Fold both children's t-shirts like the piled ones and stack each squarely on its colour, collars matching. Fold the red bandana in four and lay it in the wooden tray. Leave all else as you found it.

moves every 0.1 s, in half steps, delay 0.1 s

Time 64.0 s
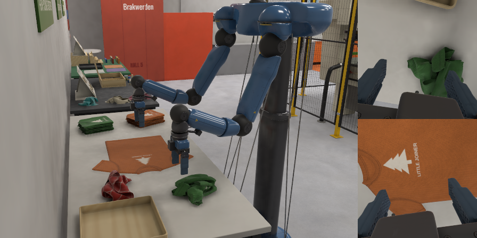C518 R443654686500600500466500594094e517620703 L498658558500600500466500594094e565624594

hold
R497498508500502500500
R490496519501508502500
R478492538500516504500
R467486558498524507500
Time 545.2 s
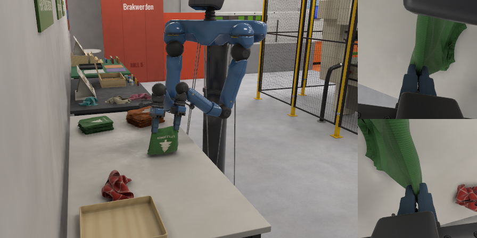C518 R463663679488595473538479410008e484648762 L493663692485594470462522590007e564650736

R504468471485506499500 L506468466485504495500
R504470471487504499500 L507470463485504495500
R502472471486504497500 L506472461485506495500
R501476476486506497500 L507476463483506494500
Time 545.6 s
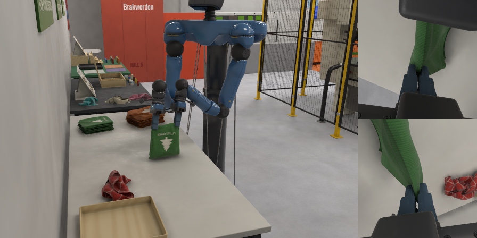C518 R464656673488592463534469411008e484647759 L494657685487591461465533588007e561649734

R502478482486506497500 L506478466483504494500
R501484491488510496500 L504482471489508494500
R501488497491514493500 L505488474493514492500
R502490499493516492500 L504490477495516491500
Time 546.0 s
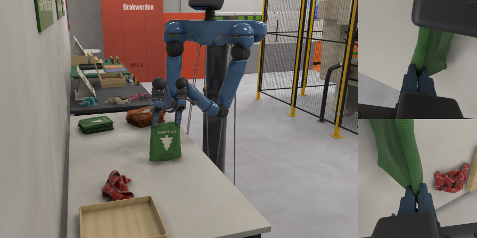C518 R464652669488588455528459413008e484647758 L495652677489587452472544585007e560649733

R500490500493518492500 L504490477495518491500
R503492501495518491500 L505490479495518491500
R503492501494516490500 L505492479494516490500
R503492501494516490500 L505492479494516490500
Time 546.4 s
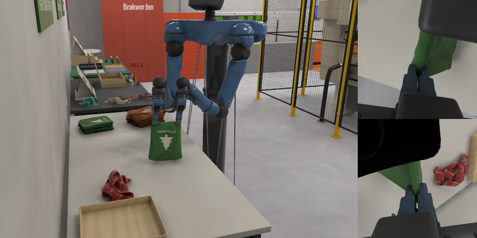C518 R465650669488587452514453413008e484647759 L496650672488586450486548586007e559648731

R503494501495518491500 L505492479495518491500
R503494503495518491500 L504494481496518491500
R503494503495518491500 L504496481496516491500
R505496502495516491500 L504496481495516491500
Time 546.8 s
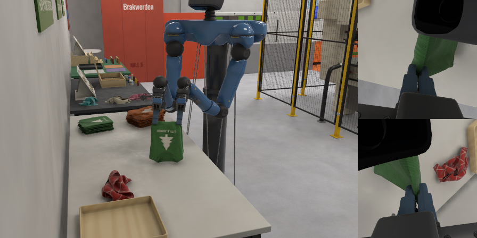C518 R465648669488585450499449414008e484648760 L497649668488585449501552585007e559648729

R506498504495514491500 L502496484495516491500
R504498505495512493500 L502498489497512493500
R503498503497508497500 L502498493498508494500
hold
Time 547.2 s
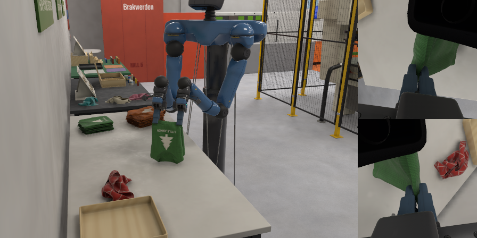C518 R466648670487584448487446417008e485648762 L498648664488584447514554583007e559648728

L502500499
hold
hold
hold
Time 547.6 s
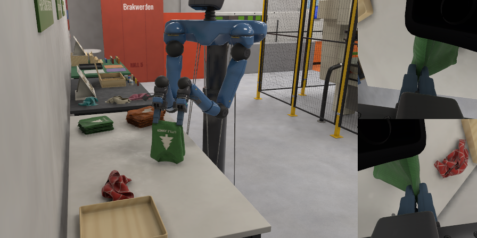C518 R466648670487584447485446417008e485649762 L498648664488584447516554583007e559648728

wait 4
R500498500 L500498500
R500488500e500488500 L500488500e500488500
R500472500e500472500 L500472500e500472500
R500458500e500460500 L501458502e500460500
R501448502e499456496 L501448502e497456497
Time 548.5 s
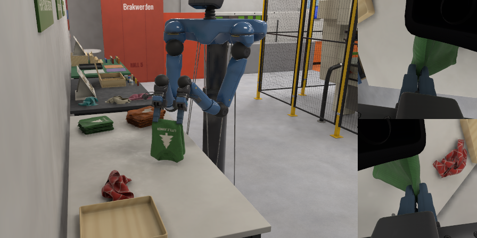C518 R466645670487584447486446417008e485646762 L498645663488584447516554583007e559645728

R501446502e498456494 L501448502e495456498
R500454500e499458496 L500454500e497458499
R500460500e500460500 L500458500e500460500
R500462500e501460502 L500462500e503460501
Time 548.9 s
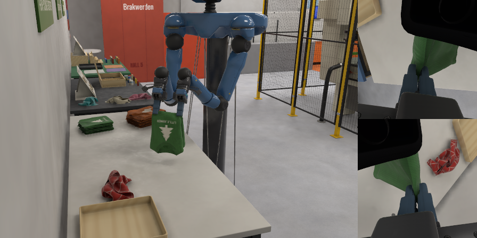C518 R466634670487584447486446417008e485636761 L498634664488584447516554583007e558635727

R500460500e501460502 L500462500e503460501
R501464502e500460504 L500464500e505460502
R501478502e501470508 L501478502e508470503
hold
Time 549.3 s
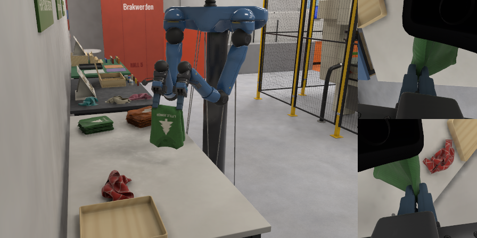C518 R466625670487584447486446417008e485627761 L498626664488584447515554583007e558626728

hold
L499498498
hold
hold
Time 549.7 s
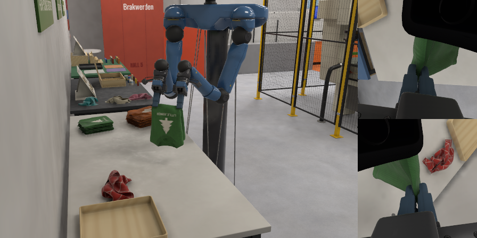C518 R466625670487584447486446417008e485626762 L498625664488584447516554583007e559625728

hold
B500499498
B499497495
B498495491
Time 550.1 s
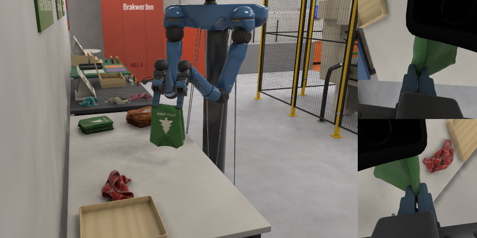C518 R466625670487584447485446417008e485626762 L497625664488584447516554583007e559625728

B498493488
B498492486
B497492485
B497493485
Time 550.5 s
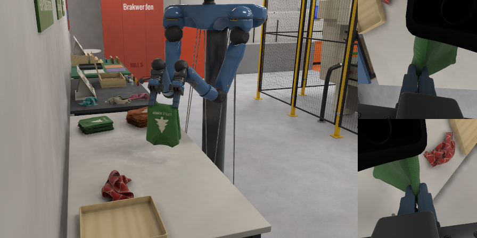C518 R460625675485584448483446418008e482626766 L491625668486584448518554582007e554625730

B498493486
B498495489
B499497493
hold
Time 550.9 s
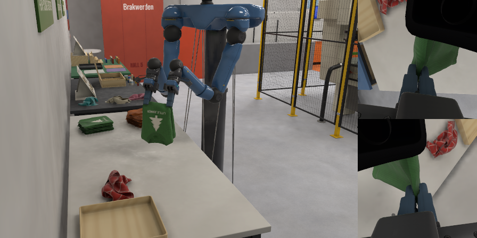C518 R453625681483584448479446419008e479626771 L484625672484584448522554581007e550625732

hold
hold
hold
hold
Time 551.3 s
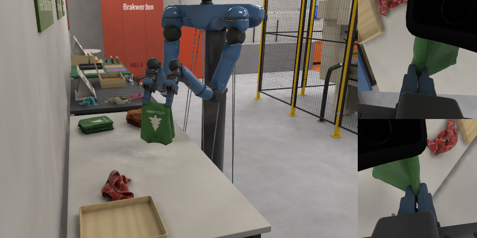C518 R452625681483584449479446419008e479626772 L483625673483584448522554581007e549625732

hold
hold
hold
hold
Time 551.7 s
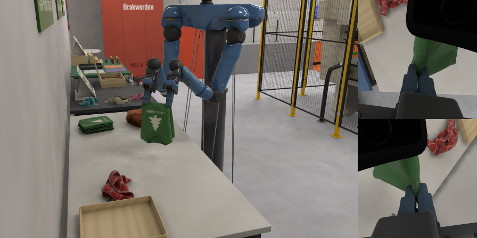C518 R452625681483584449479446419008e479626772 L483625673483584448522554581007e550625732

hold
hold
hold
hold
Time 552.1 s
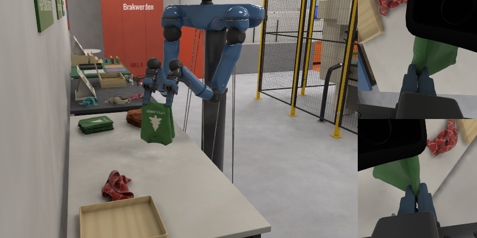C518 R452625681482584449479446419008e479626772 L483625673483584448522554581007e550625732

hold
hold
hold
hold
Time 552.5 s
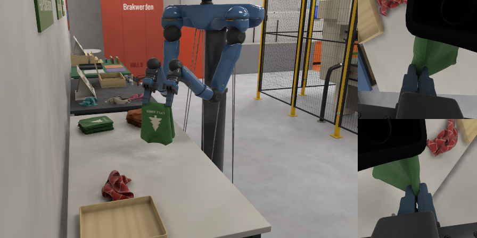C518 R452625681483584449479446419008e479626772 L483625673483584448522554581007e550625732

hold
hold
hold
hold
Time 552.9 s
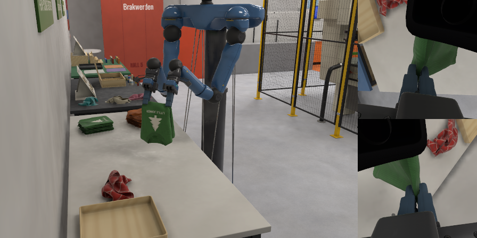C518 R452625681483584449479446419008e479626772 L483625673483584448522554581007e550625732

B498499496
B490496484
B479492468
B469489452
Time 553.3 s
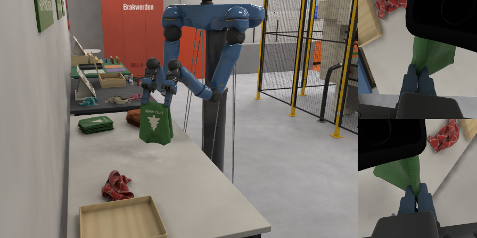C518 R449625686481584450476446419008e479626775 L480626676482584450525554581007e548625733

B462487442
B459487438
B461487440
B467489448
